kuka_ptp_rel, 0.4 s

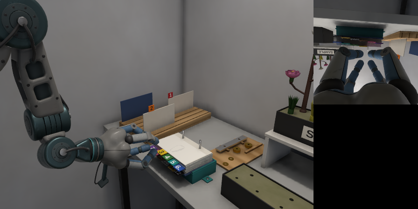R joints -5 -1 45 139 26 -76 -21, 707 0 104, 96 -1 -28, 20 74 64, 25, tips 0 -22 157, 22 0 157, 0 22 157, -21 0 157. Torso joints 586. Base. Camera 359 -506 471, 56 75 -37, 79 -61 -2

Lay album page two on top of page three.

PTP_REL {A1 28.63, A2 -37.21, A3 -12.49, A4 -3.29, A5 -18.69, A6 22.72, A7 -26.41}
GRIP(8.1)
SET_thumb({thumb_x 0.0, thumb_y 3.2, thumb_z -0.4})
SET_index({index_x -2.8, index_y 0.0, index_z -1.0})
SET_middle({middle_x 0.0, middle_y -3.2, middle_z -1.3})
SET_ring({ring_x 2.7, ring_y 0.0, ring_z -1.0})
